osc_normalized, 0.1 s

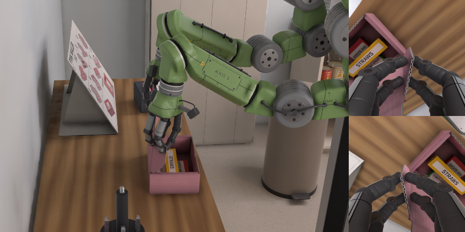R 506 -115 163, 16 0 -99, -65 75 -11, 1, tips 19 -13 148, 18 4 147, -18 12 147, -18 -6 146. L 508 118 164, 15 0 -99, 66 75 10, 4, tips 19 13 148, 18 -7 146, -18 -12 147, -18 6 147. Base. Camera 596 1362 866, -9 -89 -45, -100 8 3

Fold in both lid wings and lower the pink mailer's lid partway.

[-0.033, 0.021, -0.002, 0.035, -0.042, -0.206, 0.99, 0.000, 0.025, -0.019, 0.000, -0.040, -0.025, 0.000, -0.039, -0.026, 0.000, 0.036, -0.025, -0.034, -0.023, -0.008, -0.044, -0.055, 0.195, 1.00, 0.000, -0.024, -0.013, 0.000, 0.038, -0.019, 0.000, 0.039, -0.014, 0.000, -0.042, -0.018, 0.000, 0.000, 0.000]
